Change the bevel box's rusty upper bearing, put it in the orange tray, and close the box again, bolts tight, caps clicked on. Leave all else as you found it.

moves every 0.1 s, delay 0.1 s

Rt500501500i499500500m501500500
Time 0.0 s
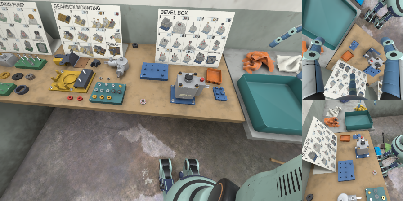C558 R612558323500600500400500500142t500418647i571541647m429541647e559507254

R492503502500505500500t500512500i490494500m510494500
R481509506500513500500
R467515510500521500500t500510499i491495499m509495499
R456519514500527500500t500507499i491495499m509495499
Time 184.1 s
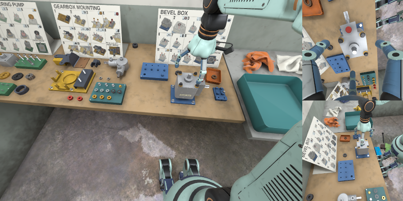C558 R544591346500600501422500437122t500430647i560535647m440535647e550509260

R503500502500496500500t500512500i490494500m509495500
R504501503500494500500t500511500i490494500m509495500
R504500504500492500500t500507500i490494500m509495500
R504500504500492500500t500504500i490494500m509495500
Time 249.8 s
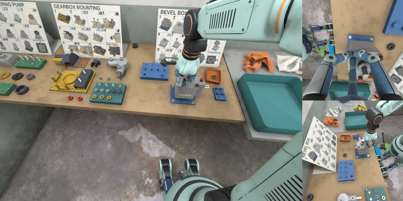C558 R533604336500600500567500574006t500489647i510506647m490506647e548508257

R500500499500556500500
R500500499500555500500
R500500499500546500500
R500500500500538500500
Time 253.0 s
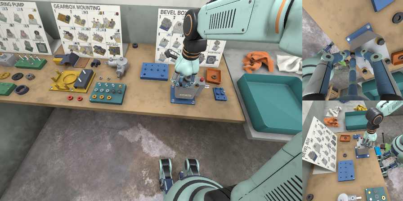C558 R533604336500600500592500538016t500484647i514508647m487508647e548508257

hold
R500500501500502500500t500506500i495498500m505497500
Rt500504498i495497497m505496497
R500500500500504500500t500512493i485491490m516490489
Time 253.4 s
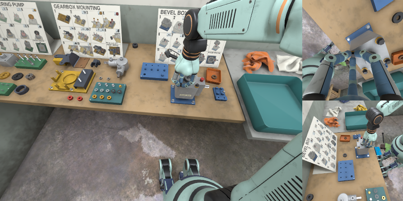C558 R533604336500600500593500537009t500488648i512506648m489507648e548508257

R500500500500510500500t500520487i476486481m525485480
R500500500500516500500t500522486i473485479m527484478
R500500500500519500500i473486479m526484479
R500500500500520500500
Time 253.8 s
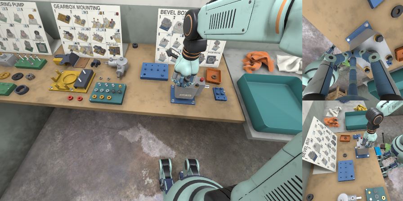C558 R533604336500600500597500524006t500490646i511505646m491507646e548508257

R500500501500520500500i471488479m524482480
R500500501500520500500
R500499501500520500500
R500499501500518500500i470490479m522480481
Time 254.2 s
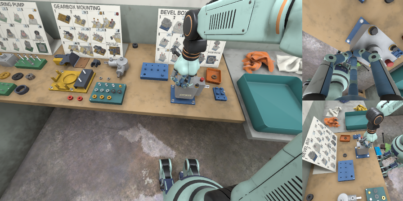C558 R533604336500600500600500491006t500490646i512503646m493508646e548507257

R501499501500512500500
Ri469491479m521478481
hold
Ri468493478m520477480
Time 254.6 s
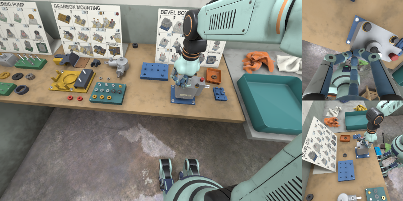C558 R533604336500600500597500477007t500489646i513502646m493509646e548507257

Rt500516490i477491485m518485486
Rt500506497i491498496m506493496
R501498501500497500500t500499500i501501500m499500500
R501495501500484500500t500497500i503502500m497502500
R500491501500469500500t500497500i503502500m497502500
R500489500499456500500i502501500
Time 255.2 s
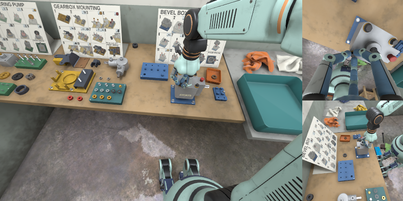C558 R533603336500600500600500493012t500486647i514503646m491510646e548507256

R500489500499448500500i500502500m497499500
R500488502500443500500t500499500i499503500m497498500
R500489504500443500500i499503500m497498500
R501492506500442500500i499502500
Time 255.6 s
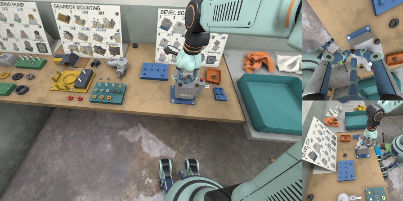C558 R533598337500600500575500566015t500484647i515506646m488509646e548507256

R501495509500443500500m499499500
R501497511500443500500
R501499514500442500500
R502500517500442500500
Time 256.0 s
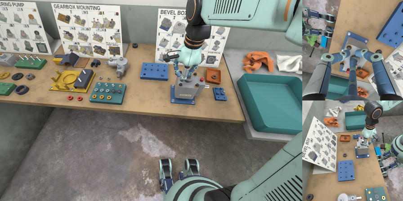C558 R533596341500600500499500600016t500484647i514508646m486508646e548508259

R502500519500442500500
R502500518500442499500
R501501517500443499500
R501501515500443500500
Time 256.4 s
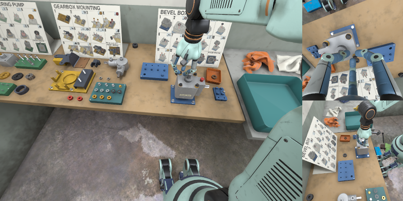C558 R534596349500600500424500565016t500484647i514508646m486508646e547511266

R501502513500442500500
R501505509501442500500
R501507506501443500500
R501509504500443500500
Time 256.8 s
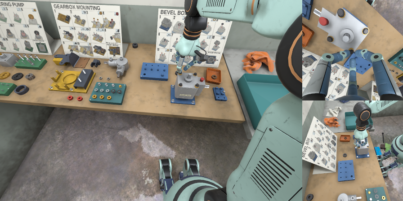C558 R534597354500600500401500484016t500484647i514508646m486508646e547513270

R500511503500442500500
R500510501500442500500
R500507500500443500500
R500505500500453500500
